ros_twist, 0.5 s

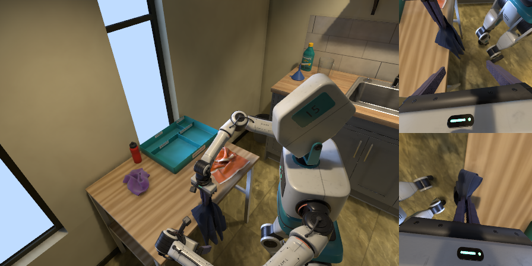R 491 2 71, 0 0 -100, 88 -48 0, 6. L 486 249 140, -19 -50 -85, -94 33 2, 128. Base. Camera 287 739 1132, 21 -76 -62, -98 -21 -7

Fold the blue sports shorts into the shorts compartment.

right_twist: {linear: {x: 0.077, y: -0.043, z: -0.020}, angular: {x: -0.01, y: -0.01, z: 0.00}}
right_gripper: {position: 0.004}
left_twist: {linear: {x: 0.000, y: 0.000, z: 0.000}, angular: {x: 0.00, y: 0.00, z: 0.00}}
left_gripper: {position: 0.128}
cmd_vel: {linear: {x: 0.000, y: 0.000}, angular: {z: 0.000}}
